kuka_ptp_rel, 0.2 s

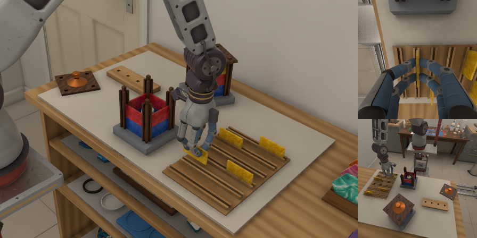R joints 25 38 118 0 24 -26, 642 -204 941, -1 1 -100, 100 0 -1, 0, tips 19 -7 146, 18 9 146, -18 9 146, -18 -7 146. Torso joints 534. Camera -44 -733 1624, 62 54 -57, 68 -73 5

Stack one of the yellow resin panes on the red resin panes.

PTP_REL {A1 -3.28, A2 -4.03, A3 0.54, A4 0.01, A5 3.50, A6 3.28}
